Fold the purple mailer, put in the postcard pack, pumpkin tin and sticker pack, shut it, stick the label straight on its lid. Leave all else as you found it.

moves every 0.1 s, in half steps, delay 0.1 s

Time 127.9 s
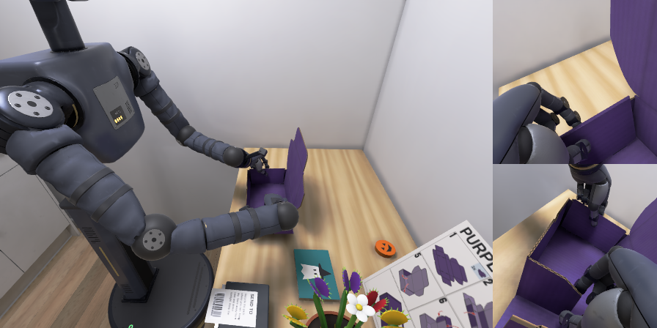C535 R511656390486596524507476597005t515533624i515561626m506543574r490540566l479539559e447602329 L514652447543590505476517404000t519461622i522439625m506455562r490457556l478458551e430620476

L504502498521510497500t499481491i496520492
L501500497524510496500t498484493i495517493
L499500498529510496500t500486494i499514495
Rr499500500 L499502498531510497500t501487495i501512496e513494501
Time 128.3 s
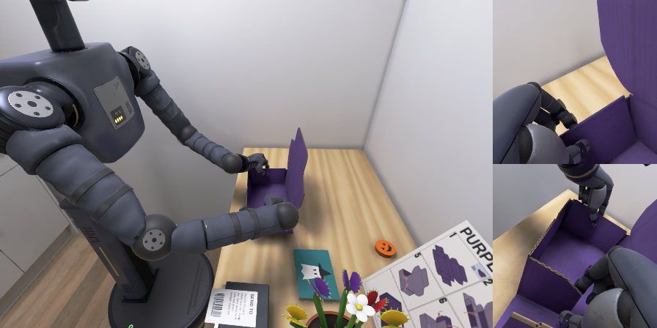C535 R511656390486596524507476597005t515533624i515561626m506543574r490541566l479539559e447602329 L515652447546587517471533410000t519461622i516438625m506455562r490457556l478458551e431620476

Rr499499500 L499502498530510498500t500491497i501509498
L499502498519506498500t499497499i501505499
L500500500t497500500i500505499m500500501r500500501
Lt497499500i501507498l501500501
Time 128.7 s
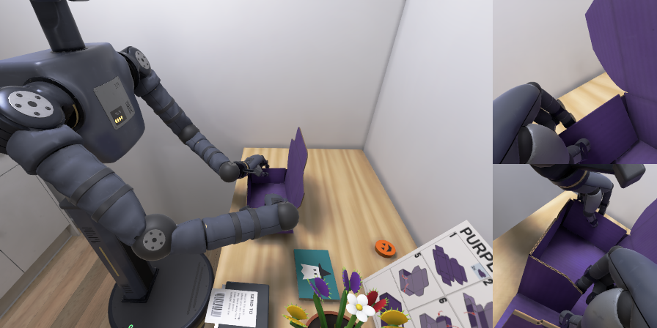C535 R511656390486596524507476597005t515533624i515561626m506543574r489540566l478539559e447602329 L515652447548583529467548419000t519460622i515435626m506455562r490457556l478458551e433619476

Rr501500500 Lt497496499i501509497
Lt498489496i503515495m500500501r500500501
Lt499481491i504523491
Lt500477489i505526489r500500499
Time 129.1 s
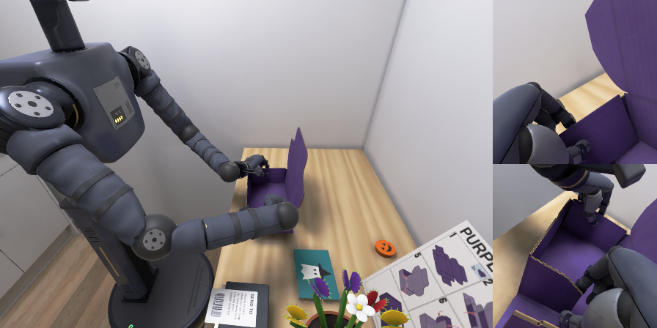C535 R511656390486596524507476597005t515533624i515561626m506543574r490540566l478539559e447602329 L515652447548583528467547418000t519461622i515437625m506455563r490457557l478458552e433619476

Lt500477488i505527488m500500499l500500499
Lt500477489
Li505527489
Lt499477489
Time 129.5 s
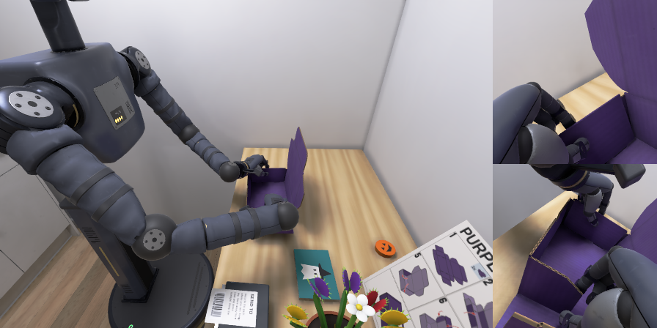C535 R511656390486596524507476597005t515533624i515561626m506543574r490540566l479539559e447602329 L515652447548583529467547418000t519459622i515438625m507455563r490458556l478458551e433619476

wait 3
Lt499488495i502514495
Lt500501500i500501500
L503502501500498504500t500501500i500499500
Rr499500500 L506502504496490515500t500501500
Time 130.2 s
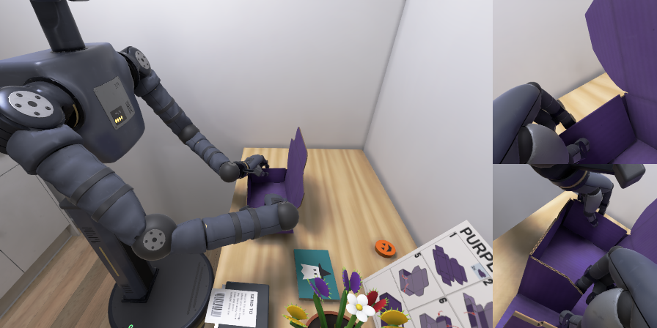C535 R511656390486596524507476597005t515533624i515561626m506543574r490540566l479539559e447602329 L515652447548583529467547418000t519460622i515436626m507455563r490458556l478458551e433619476

L509504505495486522500
R500500500 L505508502494486525500
L503510501495488522500t496503501i501506498m500501511r500502510l501503508
Rr501500500 L501508502495490518500t496496499i502513496m500501509r500502507l501502506
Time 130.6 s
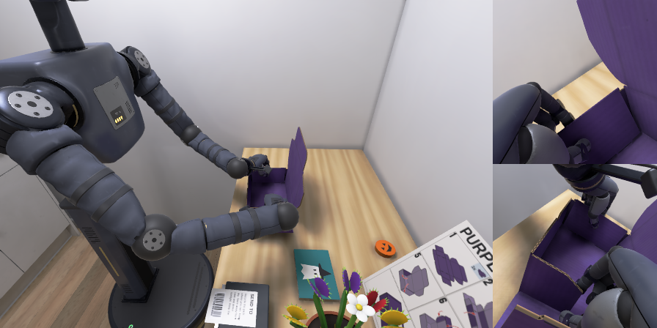C535 R511656390486596524507476597005t515533624i515561626m506543574r489540566l478539559e447602329 L516653448532590529468539414000t520461622i515435626m507455563r490458556l478458551e436618472

L499506503497494512500t498488496i503519494m500500503r500500503l501501503
L498506501t500483493i504522492m500499498r500500497l501499498
Lm500500497r500500497
Lt500487495i503518494m500500497r500500497l500500498
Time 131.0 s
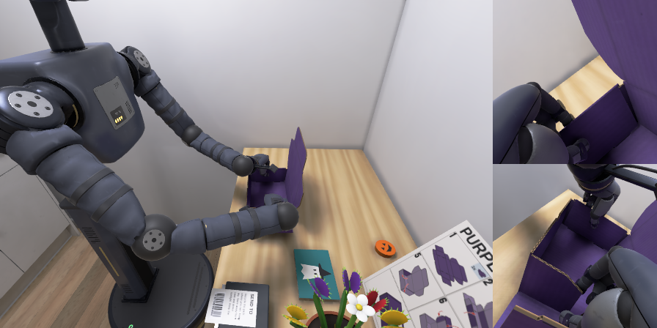C535 R511656390486596524507476597005t515533624i515561626m506543574r490540566l479539559e447602329 L515654448525593528469535412000t518459622i516439624m507456566r490459561l479460555e438617469

Lt501480491i503523490r500499497l500500498
Lt501479490i503524490m500499498l500500498
L499504498500500500500t501477489i502526488r500499498l500499498
Lm500499499r500499498
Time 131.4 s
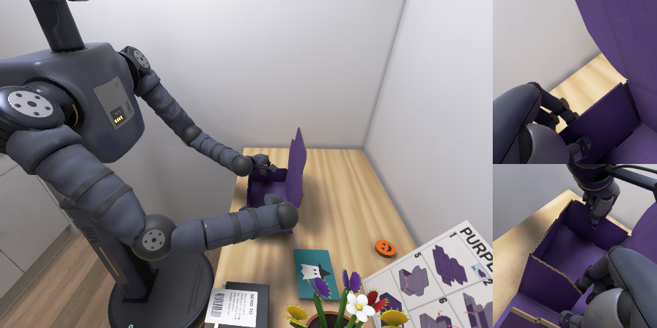C535 R510656390486596524507476597005t515533624i515561626m506543574r490540566l479539559e447602329 L515654448525593528469535411000t521459622i520440625m507456564r490458558l479460553e438617469

Ll500499499
Rr499500500 Lr500499499l500499499
hold
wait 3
Rr501500500 L500510500t502478489i504524490
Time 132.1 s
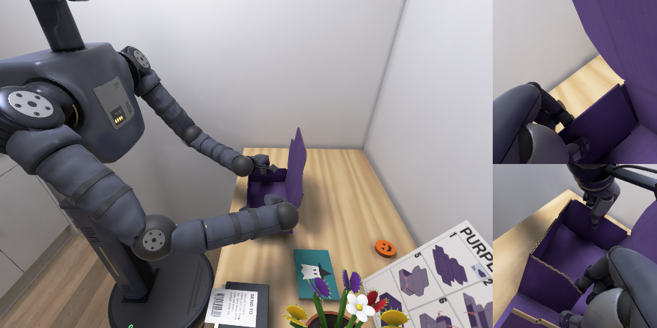C535 R511656390486596524507476597005t515533624i515561626m506543574r490540566l478539559e447602329 L515654448525593528469535411000t519458622i516440624m507455563r490457556l478458551e438617469

L502518499500502500500t502480490i504523490
L500524500502504499500t502482491i504521491
L500530500501504497500t502485493i503519493
L501536502501504497500t498490496i503517494
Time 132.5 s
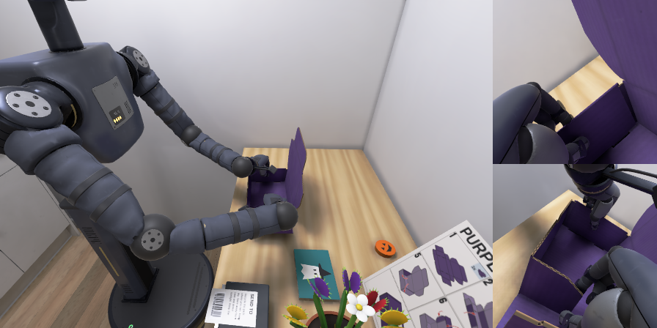C535 R510656390486596524507476597005t515533624i515561626m506543574r491540566l479539559e447602329 L515654448526592529469536412000t519457621i516439625m507454562r490457556l478458551e438617468

L501542502500506496500t498492497i502515495
L501542502501504497500t498494498i502514496
L501542502t499495498i502513496
Li502512496
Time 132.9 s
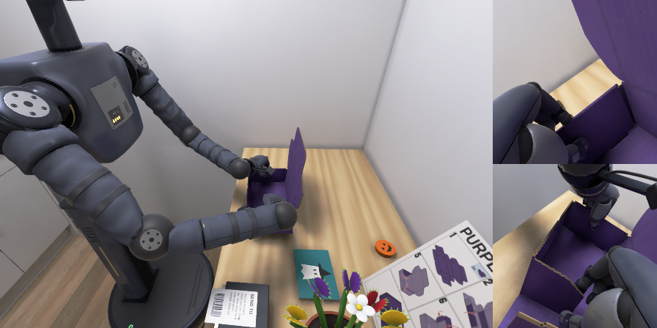C535 R510656390487596524507476597005t515533624i515561626m506543574r491540566l479539559e447602329 L516655447530591529468538413000t517458622i515439625m507453562r490457556l478458551e437617469

Lt499496499
Lt499495499
L501542502t499494498i502513496
Lt499493498i502514496
hold
R509504500
R513506501 Lt499495498i502513496
R514506502 Lt499496498i502511496
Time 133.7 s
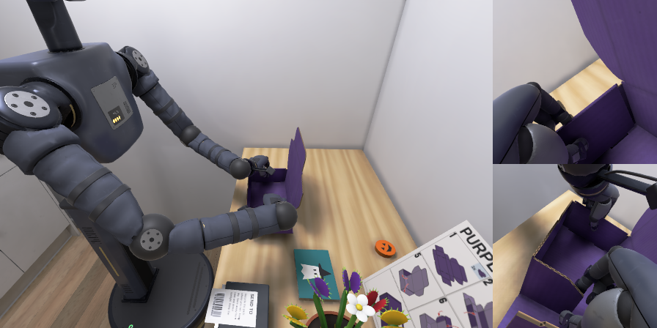C535 R510656390487596524507476597005t515533624i515561626m506543574r491540566l479539559e447602329 L516655447530591529468538413000t517458622i515439625m507453562r490457556l478458551e437617469

Lt499497499
Li502510497
Lt499494498i502513496
Lt499492497i502515495
L501542502498504496500
L498540501498510486500
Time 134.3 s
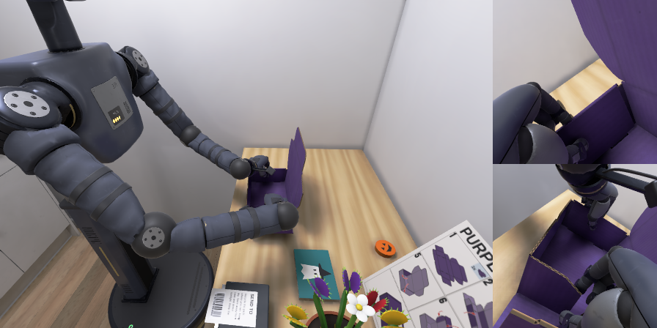C535 R511656390487596524507476597005t515533624i515561626m506543574r491540566l479539559e448602330 L516655447530591529468538413000t517458622i515439625m507453562r490457556l478458551e438617469

L498540501500514480500
L496540502504514479500e477510528
L496540502504514481500
L496542502503512483500t501493497i502514495
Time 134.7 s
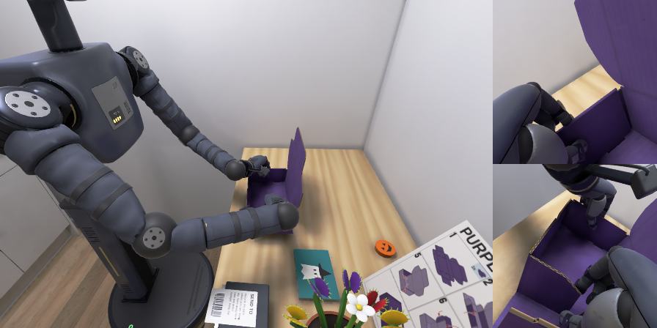C535 R511656390487596524507476597005t515533624i515561626m506543574r491540566l479539559e448602330 L516654447541587528466543416000t515459622i515438625m507454562r490457554l478458551e435618473

Rr499500500 L495542502502508486500t501496499i501507498r499500501
L495544502t500499500i500501500r500500501
L495544502500504489500t500500499i500500499m500499500
Lt500499500i500501500
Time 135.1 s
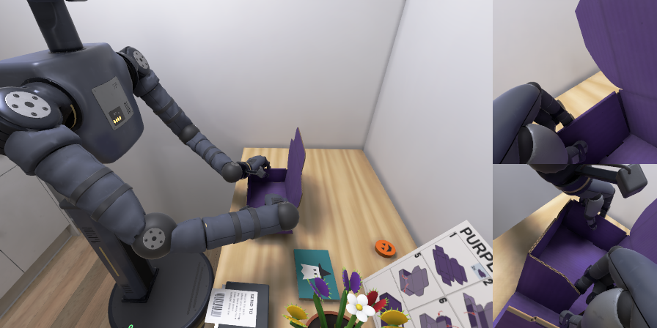C535 R511656390487596524507476597005t515533624i515561626m506543574r490540566l479539559e448602329 L516654447545584529464547419000t515460623i515437626m507455563r491456554l478458551e435618475

Lt500499500
Lt500499500
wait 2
Rr501501500 Lt500498499i500504499
R505504502 Li501504498
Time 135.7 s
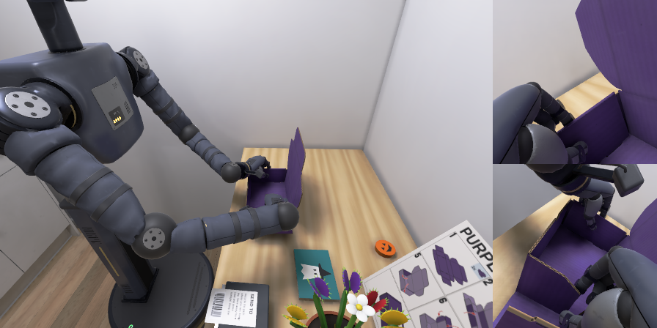C535 R511656390487596524507476597005t515533624i515561626m506543574r490540566l478539559e448602329 L516654447547584528463548420002t515461623i515435626m507454563r491456554l478458551e434619475

R503504503 Li501505498r499501501
hold
Lt501505501i501503499m499503512r499503511l501503509
Rr499500500 Lt501501501i501506499m499503510l501503508
Lt501496499i502510497m500501505r500502507l501501504
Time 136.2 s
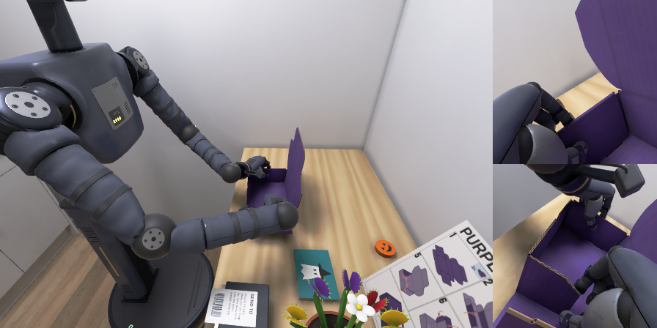C535 R511656390487596525507476597005t515533624i515561626m506543574r491541566l479539559e447602329 L516654447547584528464548420002t515462622i515435625m507455565r490457554l478459552e434619475

Lt501490497i503517495m500499498r500500502l501499498
L501546513t500493498i502517496m500500497r500499500
Lt500499500i502513497m500500497r500499500l500499498
R497500508500512500500 L497538508t500495498i502517495m500499498l500500498
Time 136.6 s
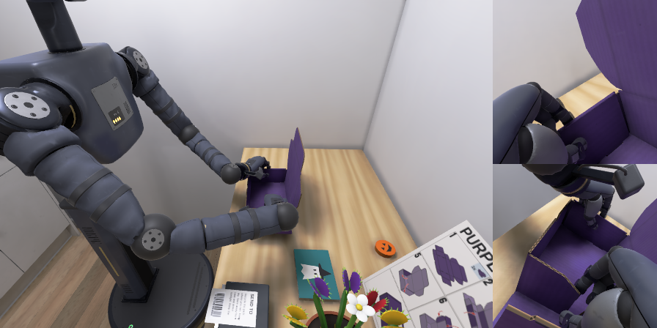C535 R511656390487596525507476597005t515533624i515561626m506543574r490541566l478539559e447602329 L516654446547583530465548420000t516457621i515435625m506456567r490457555l479460555e434619474

R490498511502524499500t500502501i500498500 L496530506t501494498i503516495m500499498l500500498
R490498507503520501500t500503499i501494498 L496522506498504495500m500499498l500499498
Rt500502500i500498500 L496516506l500499498
L496514506t500495498i502514496m500500499r499500501
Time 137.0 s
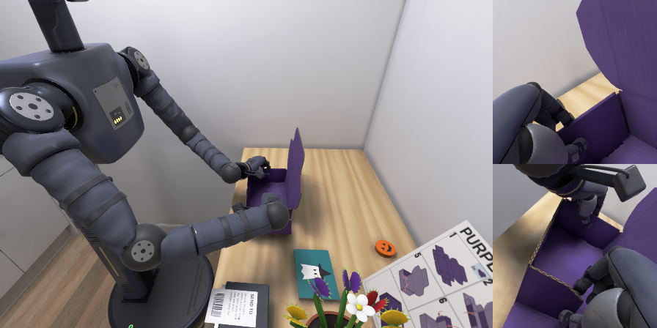C535 R509656391490596527518475595002t515534624i516559625m506543574r490541566l478539559e442605325 L516654447547583529464548420000t517458622i515436625m506455564r490456555l478460553e434619475

R502502504 Ll500499499
Ri500498499 L497514503t499495498i501512496
Rt500506498i501492497m500500499r500500499
Rt500501499i500497499m499500500r500499500 Lt499496499i502511497
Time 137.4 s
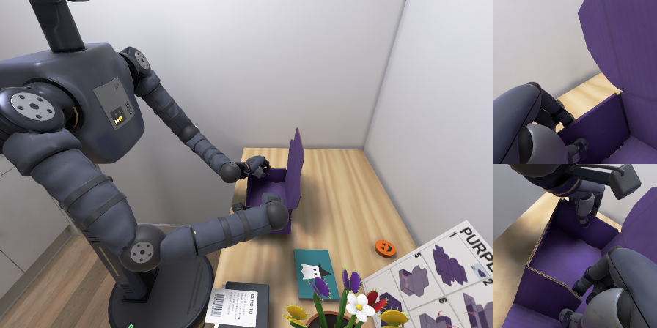C535 R509655392490596527518475595001t515535624i516559626m506543574r490541566l478539559e442605325 L516653447548583528464548420000t517458622i515437625m506455563r490456555l478458551e433619476

Rt501506498i501494498m500500499r500500499l500500499
Rt501512496i502489496m500500497r500500497l500500497
Rt502518494i503484493l501500497
Rt503523490i504478489m500500497r500500497 Lt499496499i501510497
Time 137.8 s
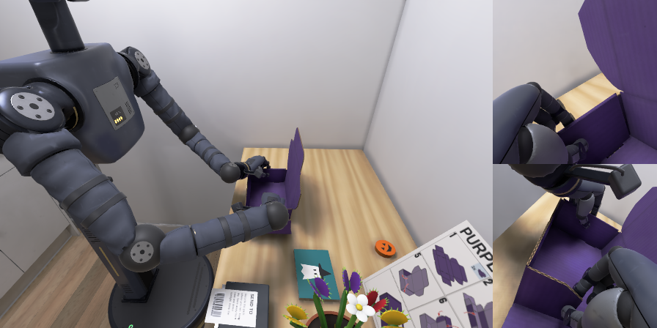C535 R509656392490596527518475595000t515539623i517553624m506544572r490540564l478540557e441605325 L516653447548583528464548420000t517459622i515437625m506455563r490456555l478458551e433619476

Rt503524489i505477488m500500497r500500497l501501498 Lt499497499i501509497
R504506500500500504500t503524488i505476487m500500497l501501498
R509512500499498513500i505475487m500500497r500500497l500500498 Lt499498499i501508498
R513518501500494520500m500500497r500501497l500500498 Li501509498
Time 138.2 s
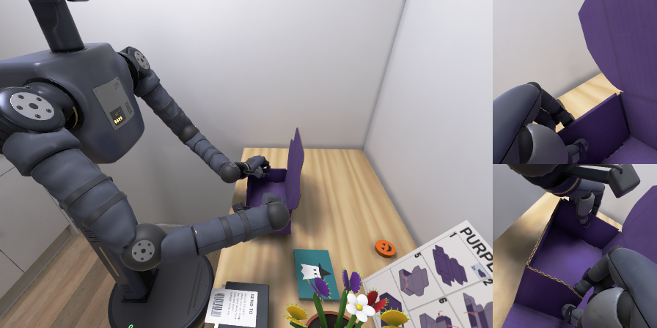C535 R509656392487595527519475595000t515541622i517552624m506544568r490540560l479540554e442605325 L516653447549583528464548420000t517459622i515436625m506455563r490456555l478458551e433619476

R514520502500492524500t503523489m500500497l500500498 Lt499497499
R511524500499492522500 Li501510497
Rt503524488m500500497r500501498l499501499 Li502510497
hold
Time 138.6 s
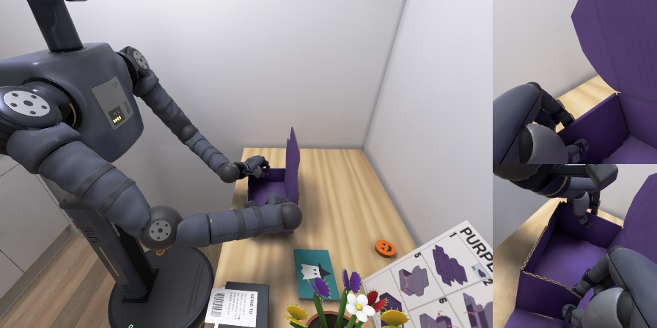C535 R511656393475593527516477596000t515540623i517552624m506544565r490541557l479540551e450601333 L515653447549583528464548420000t517459622i515437625m506455563r490456555l478458551e433619476

hold
Rm500501499r499502500l500501501
hold
L501520502499500498500
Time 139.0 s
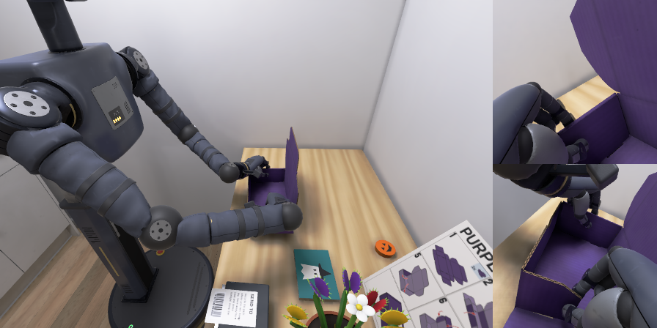C535 R511656392476593527516477596000t515541623i517552624m506544563r490542556l479542550e450601333 L515653447549583528464548420000t517459622i516436625m506455563r490456555l478458551e433619476

L500528500499498498500
L498534501500496500500
R503524497499500512500 L499540503
L499542503t499499500i500505499
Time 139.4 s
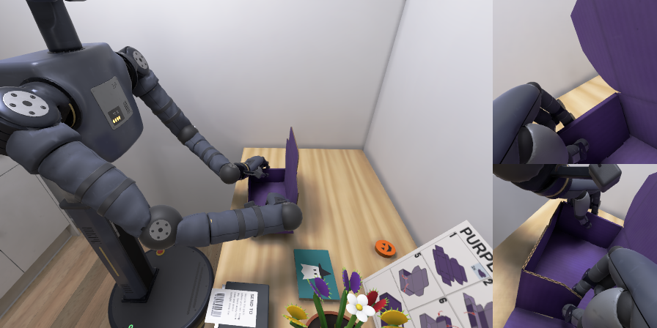C535 R511656392476593527516477596000t515541622i517552624m506545563r490543556l479542550e450600334 L515654447548583529466548419000t517459622i516437625m506455563r490456555l478458551e433619475

L499544503t499500500i499500500r500501500
Lt500502500i500499500r500500499
Lt500503500i501498500r500500499
Lr500500499
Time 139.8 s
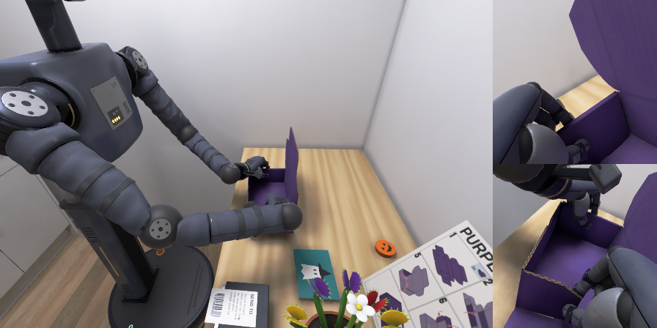C535 R511656392476593527516477596000t515541622i517552624m506545563r490543556l479542550e451600334 L515654447547583529466548419000t518460622i515435626m506455563r490456555l478458551e434619474

Li500499500
Lr500501500
hold
Li500502500
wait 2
L501530502
L501518502t500501500r500501499
L501506502
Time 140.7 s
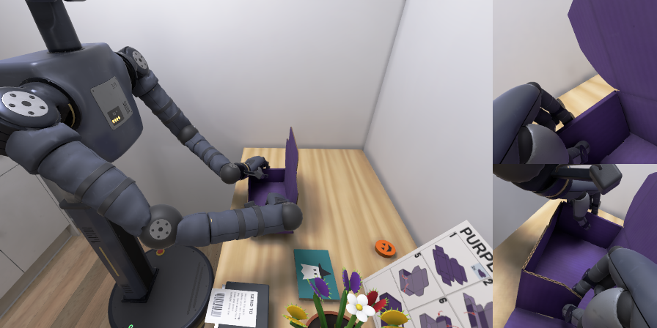C535 R511656392475593527516477596000t515541622i517552624m506545563r490543556l479542550e451600334 L515654447547583529465548420003t517462622i515434626m506455563r490456555l478458551e434619474

L501498502i500501499
L503504501
L504516500
L504526500r500499500
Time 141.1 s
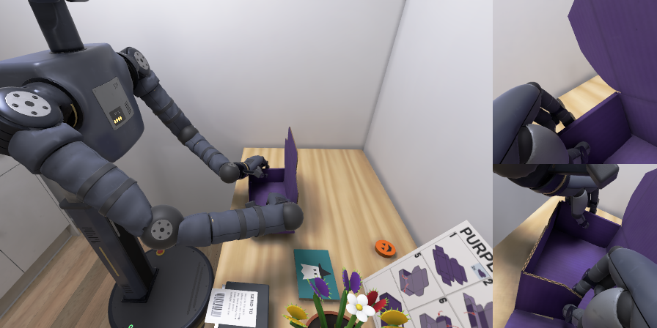C535 R511656393476593527516477596000t514541622i517552624m506545563r490543556l479542550e451600334 L515654447548583529466548419003t517463622i516435625m506455563r490457554l478458551e433619475

L504536498e499500498
L504540500r500500501
L505542502
hold
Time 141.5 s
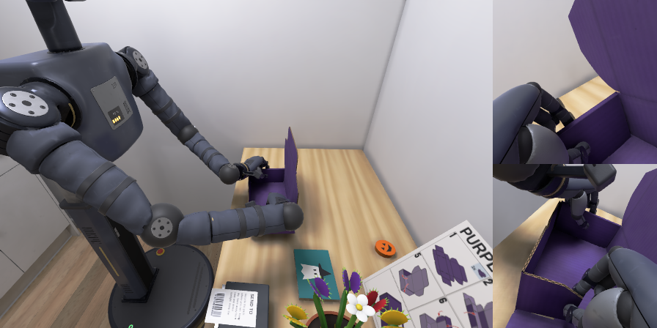C535 R511656392475593527516477596000t514541622i517552624m506545563r490543556l479542550e451600334 L515654447548582529466549419003t517463622i515435625m506455563r490456554l478458551e434619475

L505540502
L505530502
L505516502r499500501
L505504502496500495500i500501501
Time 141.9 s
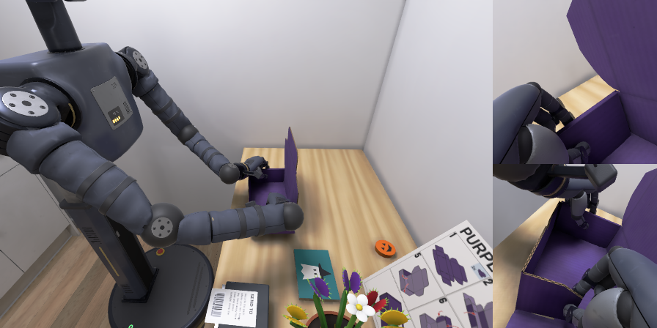C535 R511656392475593527516477596000t514541622i517552624m506545563r490543556l479542550e451600334 L515654447547583529465548419003t517463622i515435625m506455563r490456555l478458551e434619475

L505494502493498494500t500502500i500499501
L506486504486496498500i500499500r500500501
L506482504480494500500t500501500r501500500
L505490502485496500500t499504501m500501503r501502502l501501502
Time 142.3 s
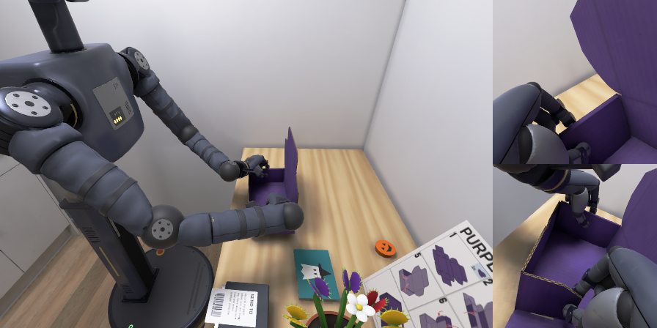C535 R511656393475593527516477596000t514541622i517552624m506545563r490543556l479542550e451600334 L515652447547584525467544416005t517464622i515434626m506455563r489456555l478458551e433619476

Lt499506501i500499500m500501507r500501504l500501503
Lt499507501m500502507r500501505l501502505
Lt499505501m500500507r500501503l500501503
Lt499504501r500503504l500500503
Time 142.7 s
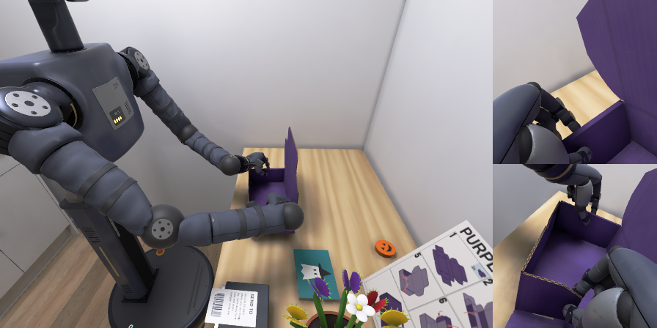C535 R511656393475593527516477596000t514541622i517552624m506545563r490543556l479542550e451600334 L515650448547586520469538413010t516470623i515433625m507457569r490458559l478459554e432619477

Lm500500502r500501504l500500502
L505506498m500500502r500501505
L508508499r500500502l501500501
L508506499r500500502l501500501
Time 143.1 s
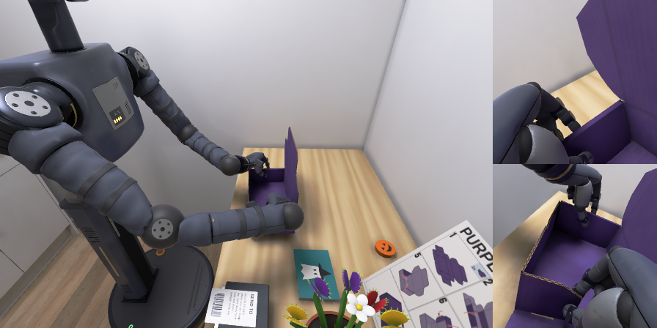C535 R511656393475593527516477596000t514541622i517552624m506545563r490543556l479542550e451600334 L515651447547586520469538413014t516474624i515433625m507457573r490460564l478460558e432619477

hold
hold
Ll500501501
Rt503518492i504481490l499500501 L504502500498498501500
R496520495497500503500t501506498i501493498l500500501 L505492502488494503500
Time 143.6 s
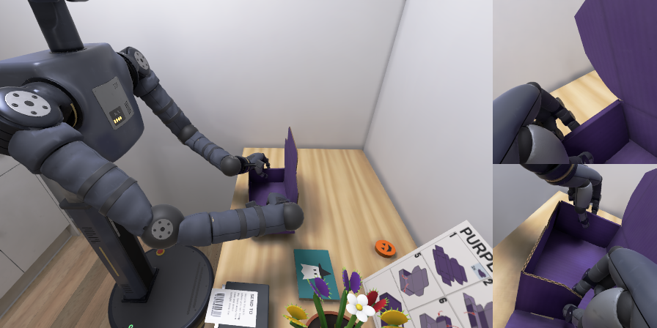C535 R511656393475593527516477596000t514541622i517552624m506545563r490543556l479542550e451600334 L515651447547586520469538413014t516474624i515433625m507457574r490460566l479461559e433619476

R494516496498500496500t500499500i500501500l500500501 L505482502478492505500t500501500i500499500
R494512496499500494500t500498500i500502500l501500500 L503476503474490505500
R494508496499500492500t501500500i500499500 L500474504472490506500e501498506
R494502496498500490500t501499500i500500499 L500474504472490506500e501496506
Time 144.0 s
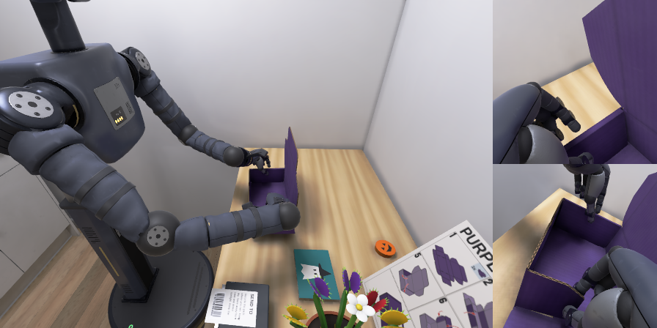C535 R511657392481595526514476596000t514539622i516555625m506545563r490543557l479542550e448602331 L516647447544590509474523406015t515474624i516432625m507457574r490460566l478461559e432619476

R495494498498500486500t500495500i499504499m500500501 L502476504474492505500e500498504
R494472501498500477500t501491501i499509500m500500502r500499502l500499503 L498484501484510507500t500501500
R494448501500502470500m500499507r500497504l500498503e467504447 L498490501497528508500
R491438500499504468500t501492501i499508501m500499504r500499503l500499504 L498492501501536508500
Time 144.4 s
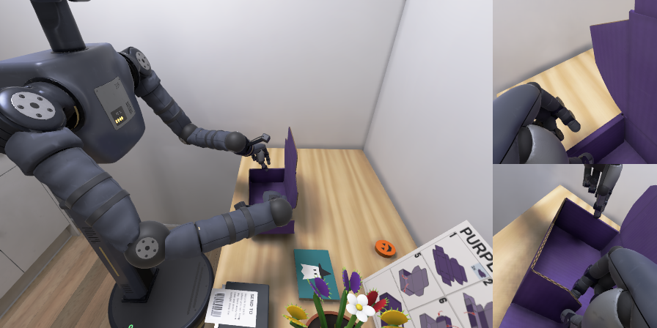C535 R511653392495597524511476596005t515533623i516561624m506545564r490542558l479541552e443604326 L516643447539592495471507405016t515475624i516432625m507457574r490460566l478461559e432619478

R490442498499506472500t500494501i499506501m500498505r500497504l500499503 L497494499501538508500i500499500
R488456492501516482500t500495501m500498504r500498504 L499496498501540508500
R488468488504526494500t500496500i500504500l501498503 L499496498504540509500
R486476484506532504500t500497500i500503500m500500502r500500502l501498503 L499494498504538509500e502482545
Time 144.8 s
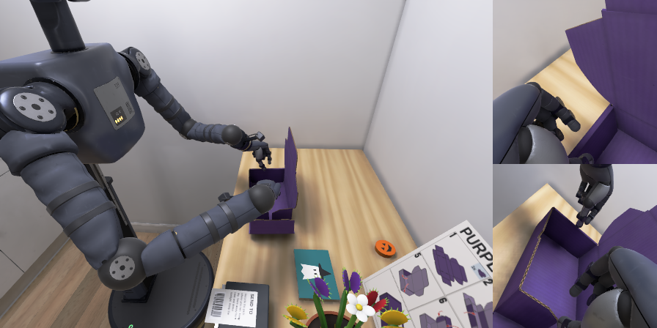C535 R509642391514596523516475595014t515526624i515568626m507542571r490539563l479540555e436604315 L515642447530594486445506417017t515475624i516431625m507457574r490460566l478461559e431617487

R486478482508536508500t500497500m500501502 L499494498501538508500
R486482482506538508500t500497500i500503500r500501501 L499494498501538508500
R484482483507538510500t500496500i500504500r500501501l500501501 L497494499501538508500
R486482482507540510500m500501501r500501501 L498494496501538508500
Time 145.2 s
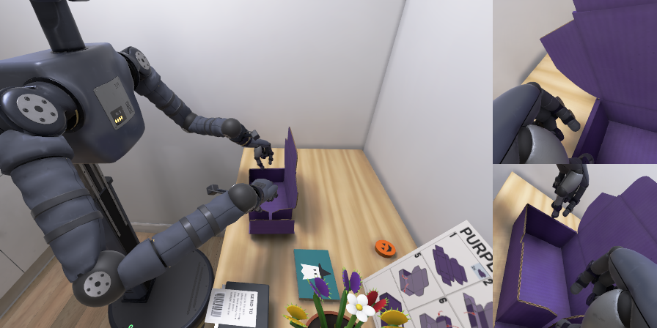C535 R506637387515596524541472587020t515522624i515572626m507543573r490539565l479538558e428605309 L514641446519596481423503436017t515475624i516431625m507457574r490460566l478461559e431614496

R486482482507540510500t500496500i500503500r500501501 L498494496502538510500t500501500
R486482482508538508500i500503500l500500501 L499494498502540510500
R486482482508538508500t500496500i500503500 L501494497501540508500
R486482482507538510500i500503500 L500496496502538505500
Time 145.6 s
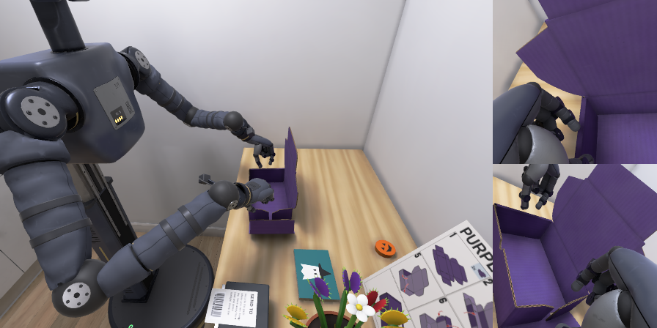C535 R503633383516596525566471570027t515518624i515576626m507544574r490540566l479539559e420607306 L514639445507598479408498460018t515476624i516431625m507457574r490460566l478461559e432610503

R486482482507538510500t500496500i500503500 L499496494502538505500e510474528
R486482482507538510500i500503500 L500500491503538501500
R484482483506538508500t501497500i500503500 L501502488503538497500
R485480485506538508500t501497500i500503500 L501504487502538495500
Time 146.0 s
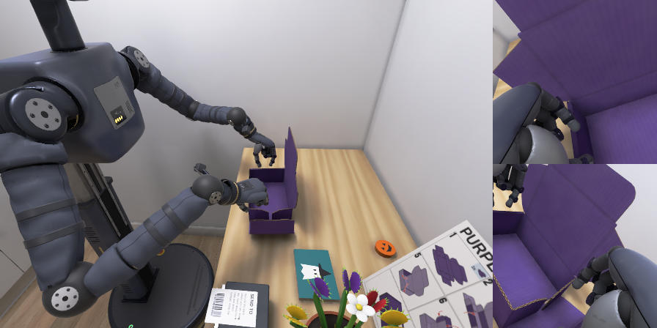C535 R500629379516595525584473547033t514514624i515579626m507544574r490540566l479539560e413611307 L513639444499598481401497487018t515476624i516431625m507457574r490460566l478461559e434605508

R486482484507540510500t500497500i500503500 L501502487501538493500
R486488484505538511500t500497500i500503500 L501504487501540493500
R489496485505538511500t500497500i500503500 L501506487501540493500
R492504486506538513500t500497500i500503500 L501506487501538493500
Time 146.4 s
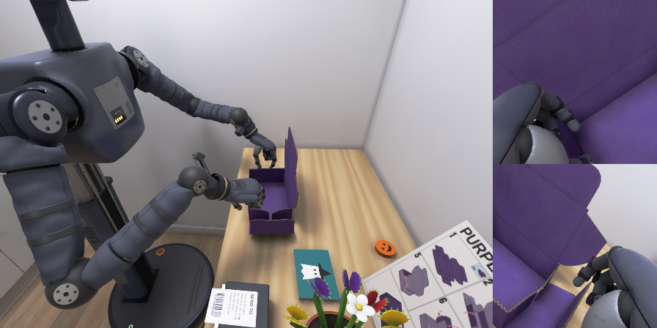C535 R497626376517596524596478520038t515511624i515583626m507544574r490540566l479539560e407616313 L514640441498598483401501517018t515476624i516431625m507457574r490460566l478461559e435601512

R493512490504536514500t500496500i500503500 L500504485501538493500
R493516490502536514500 L501504487501538493500
R493516490502536514500t500496500i500504500 L502504486501538493500
R493516490505538515500i500503500 L502504486502538495500
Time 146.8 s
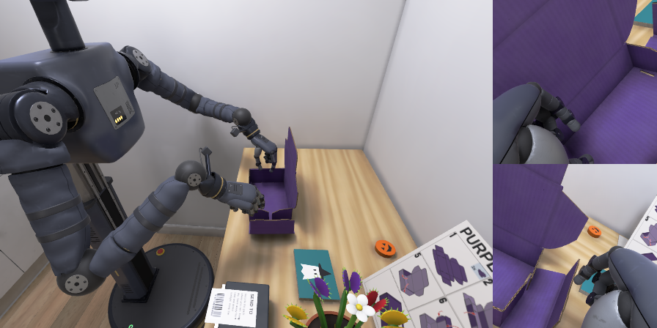C535 R496628373514596524599488492043t515507624i515586626m507544574r490540566l479539560e405620321 L514641438499599484410506543018t515476624i516431625m507457574r490460566l478461559e437598514

R495518489505538515500t500497500i500504500 L501504487502540495500
R495518489502536514500t500498500 L501508487501540493500
R493518490502536514500t500497500i500503500 L502514486501540493500
R494518492505536515500 L504518485502538495500
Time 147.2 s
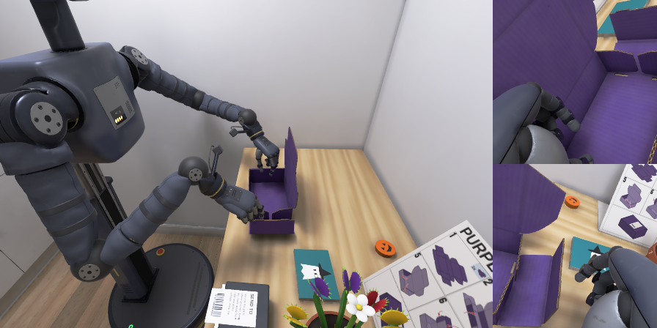C535 R494632371510597523594499465049t515504624i515591626m507544574r490540566l479539560e405623330 L514642435499599486427509567018t515476624i516431625m507457574r490460566l478461559e440595515

R495524494507536515500t500498500e510506526 L504522485502538495500
R498542501508536512500i500501500e511502506 L504524485502540495500
R500560511509536511500t500499500e502502505 L505524487502540495500
R501574517510532509500e499500503 L504526485502538495500
